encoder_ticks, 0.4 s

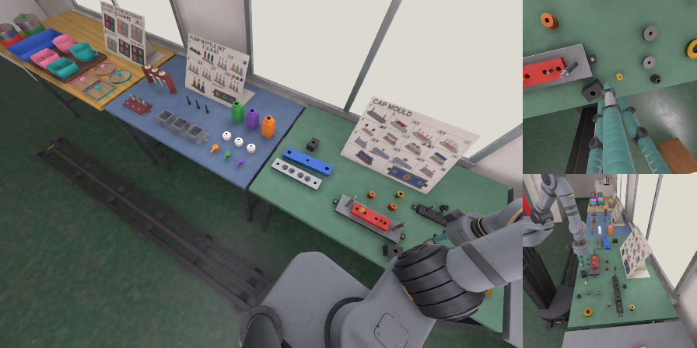R joints 7 18 37 130 -3 15 -68, 472 -140 143, -1 1 -100, 62 -78 -1, 29. Torso joints 874. Base. Head 40 60. Camera -10 211 891, 38 32 -87, 64 -77 0
2130,2255,2473,3531,2015,2216,1271,29,874,0,0,2048,2503,2734

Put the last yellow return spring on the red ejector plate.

2164,2274,2626,3477,2018,2099,1274,29,875,0,0,2048,2503,2734
